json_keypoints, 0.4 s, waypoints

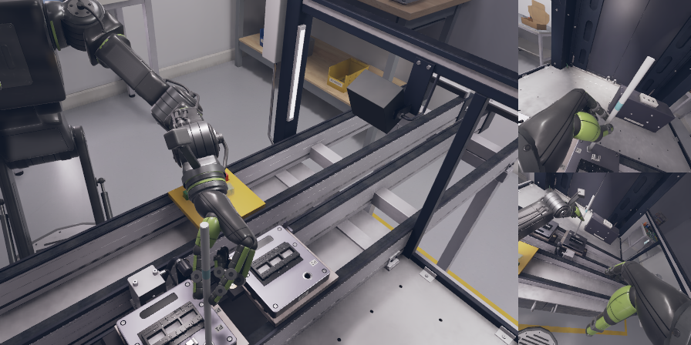R 355 64 435, 0 0 -100, 100 0 0, 96, tips 15 -12 123, 21 106 124, 4 106 125, -13 107 122, -28 104 102. L 771 286 280, 61 -58 -55, -69 -72 -1, 0, tips 15 -36 125, 16 -57 127, 6 -43 74, -10 -40 66, -21 -39 60. Base. Camera 1071 199 763, -68 33 -66, 39 92 6
{"right": {"points": [355.3, 64.5, 555.4, 297.0, 64.4, 435.5, 413.0, 64.3, 435.3], "thumb": [15.0, -12.0, 123.1], "index": [21.1, 105.6, 124.2], "middle": [4.0, 106.3, 125.3], "ring": [-12.5, 106.7, 121.6], "little": [-28.1, 104.3, 102.2]}, "left": {"points": [698.1, 355.1, 345.0, 763.9, 278.4, 279.5, 777.8, 292.8, 279.6], "thumb": [15.2, -36.1, 125.2], "index": [16.2, -57.3, 126.6], "middle": [6.2, -43.3, 74.4], "ring": [-9.9, -40.2, 66.1], "little": [-21.4, -39.2, 59.6]}, "base": [0.0, 0.0, 0.000]}

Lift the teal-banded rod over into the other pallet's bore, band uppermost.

{"right": {"points": [355.4, 64.5, 555.3, 297.1, 64.5, 435.5, 413.1, 64.3, 435.2]}, "left": {"points": [697.9, 355.3, 357.6, 763.8, 278.6, 292.1, 777.7, 293.0, 292.2], "thumb": [15.2, -42.1, 122.3], "index": [17.2, -51.6, 123.7], "middle": [6.3, -43.5, 69.2], "ring": [-9.9, -40.2, 60.9], "little": [-20.5, -39.2, 56.0]}, "base": [0.0, -0.2, 0.000]}
